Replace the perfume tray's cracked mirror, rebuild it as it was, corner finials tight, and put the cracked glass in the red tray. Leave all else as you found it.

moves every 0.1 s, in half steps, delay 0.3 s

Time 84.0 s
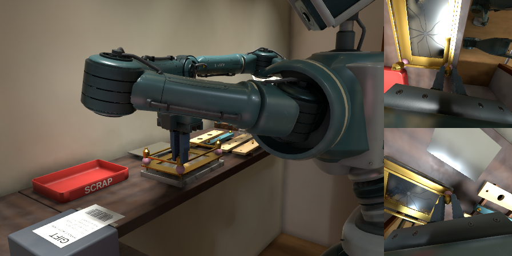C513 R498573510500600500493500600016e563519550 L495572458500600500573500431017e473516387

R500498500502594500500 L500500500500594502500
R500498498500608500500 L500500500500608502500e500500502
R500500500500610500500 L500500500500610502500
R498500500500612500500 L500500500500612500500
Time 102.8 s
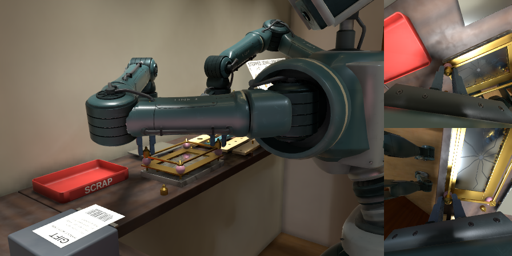C513 R522573493501600501403501525017e570496547 L472572475500600500597499526017e469532402

R500500500500384498500 L500500502502384498500
R500500500500384498500 L500500502502384500500e500496498
R500500500500384498500 L500502502502382500500
R500500500500384500500 L500502502502382498500
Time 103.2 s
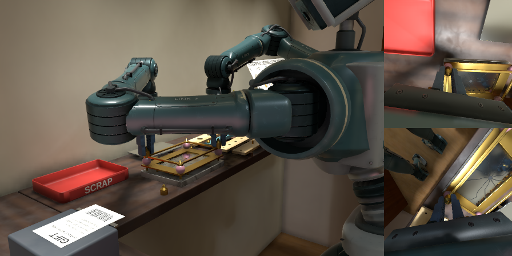C513 R522573493500600501409501457016e569502549 L472572475500600500558500581017e469532402

R500502500500384498500e498516502 L500502502502384498500e500498500
R500502500500384498500 L500502502502384498500
R500502500500382498500 L500502502502382500500
R500502500498382500500 L500502502502382500500
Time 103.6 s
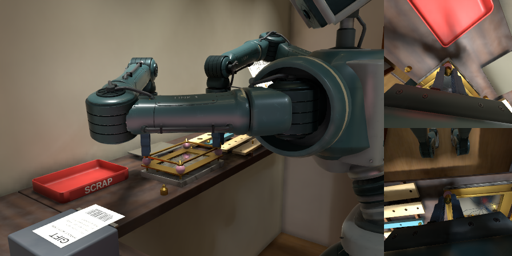C513 R522573493500600501470501404016e568506551 L472572475500600500479500598017e469531402

R500502500498384498500e499518506 L500502502502384500500e500496500
R500502500500384498500 L500502502502384498500
R500502500500384498500 L500502502502384498500
R500502500498384498500 L500502502502382498500
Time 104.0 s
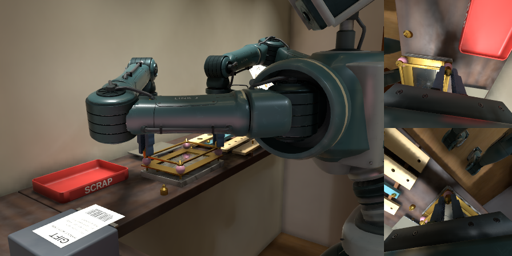C513 R522573493500600501551500414016e568510552 L472572475500600500413500550017e469531402

R500502500498382498500e498518504 L500502502500382500500e500494500
R500502500498382498500 L500502502500384498500
R500502500500384498500 L500502502502384498500
R500502500500384498500 L500502502502382500500
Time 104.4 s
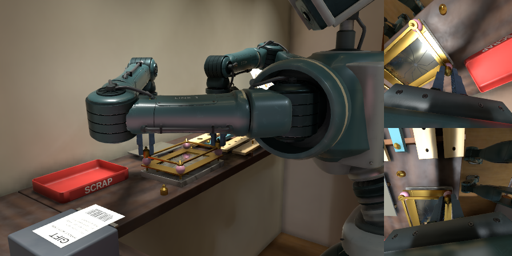C513 R521573493500600501598500480016e567514553 L472572475500600500405500469017e469530402

R500502500500384498500e496514500 L500502502502382500500e500496498
R500502500500382498500 L500502502502382498500
R500502500500382498500 L500502502502384498500
R500502502500382498500 L500502502502384498500
